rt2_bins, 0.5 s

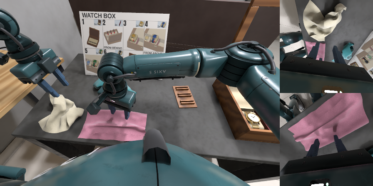R 337 106 41, 0 3 -100, 28 96 3, 49. L 364 316 128, -1 -16 -99, 99 -10 1, 44. Base. Head 6 49. Camera 107 8 429, 66 7 -75, 10 -100 0

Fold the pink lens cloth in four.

0 132 141 121 121 127 178 142 144 143 144 131 127 121 152 128 128 128 128 128
